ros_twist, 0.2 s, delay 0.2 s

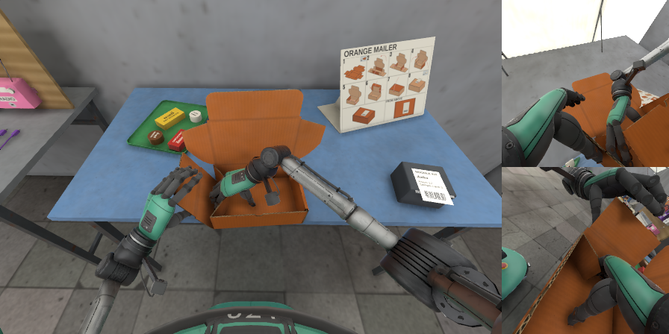R 413 49 15, 0 3 -100, -6 100 3, 95, tips 15 -8 124, 21 102 125, 4 101 125, -13 102 122, -28 100 105. L 380 139 128, 76 -56 -33, -27 19 -94, 96, tips 13 13 122, 21 -105 124, 4 -106 125, -12 -107 122, -28 -104 102. Base. Head 0 48. Camera 98 0 577, 63 0 -77, 0 -100 0

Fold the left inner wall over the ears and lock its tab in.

right_twist: {linear: {x: 0.000, y: 0.000, z: 0.000}, angular: {x: 0.00, y: 0.00, z: 0.00}}
right_gripper: {position: 0.078}
right_thumb: {thumb_x: 0.001, thumb_y: 0.005, thumb_z: 0.001}
right_index: {index_x: 0.000, index_y: 0.000, index_z: 0.000}
right_middle: {middle_x: 0.000, middle_y: 0.000, middle_z: 0.000}
right_ring: {ring_x: 0.000, ring_y: 0.000, ring_z: 0.000}
right_little: {little_x: 0.000, little_y: 0.000, little_z: 0.000}
left_twist: {linear: {x: -0.017, y: 0.062, z: -0.052}, angular: {x: -0.04, y: -0.07, z: 0.05}}
left_gripper: {position: 0.096}
left_thumb: {thumb_x: 0.008, thumb_y: -0.006, thumb_z: 0.003}
left_index: {index_x: 0.000, index_y: 0.000, index_z: 0.000}
left_middle: {middle_x: 0.000, middle_y: 0.000, middle_z: 0.000}
left_ring: {ring_x: 0.000, ring_y: 0.000, ring_z: 0.000}
left_little: {little_x: 0.000, little_y: 0.000, little_z: 0.000}
cmd_vel: {linear: {x: 0.000, y: 0.000}, angular: {z: 0.00}}
head: {pan: 0.00, tilt: 0.00}
